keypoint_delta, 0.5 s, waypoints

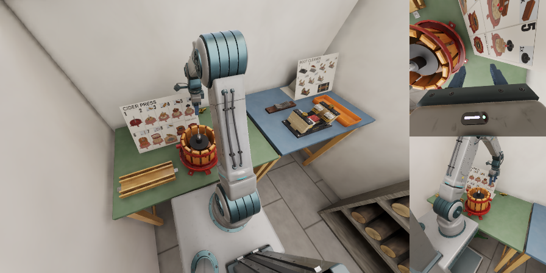R -50 532 598, 0 100 0, -18 0 98, 57. Base. Camera 763, 0 80 60, 100 0 0

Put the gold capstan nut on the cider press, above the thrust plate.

R561575595520502514476498500 B500500500
